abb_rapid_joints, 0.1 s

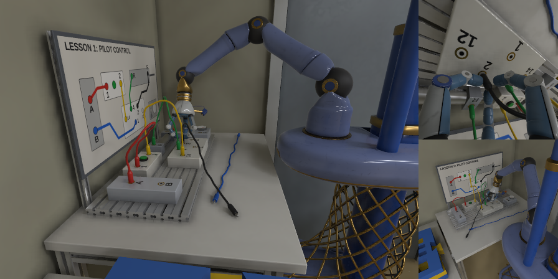R joints 31 51 32 84 -5 53 -96, 592 -14 83, 1 35 -94, 0 94 35, 21, tips 0 -19 132, 16 9 133, -16 10 133. Torso joints 536. Base. Camera 375 848 378, 12 -94 -32, -99 -12 -1
MoveAbsJ [31.3,51.3,32.2,83.6,-5.2,53.0,-96.0], vmax, fine, tool0;
g_MoveTo 21.4;
Set_thumb [0.0,-18.8,132.1];
Set_index [15.7,9.2,132.9];
Set_middle [-16.3,9.6,133.2];
Set_torso [535.9];
Set_base [0.0,0.0,0.0];

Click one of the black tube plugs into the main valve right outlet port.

MoveAbsJ [31.3,51.4,32.2,83.5,-5.1,53.1,-96.0], vmax, fine, tool0;
g_MoveTo 17.2;
Set_thumb [0.0,-16.3,132.7];
Set_index [12.7,7.2,132.9];
Set_middle [-12.8,7.6,133.1];
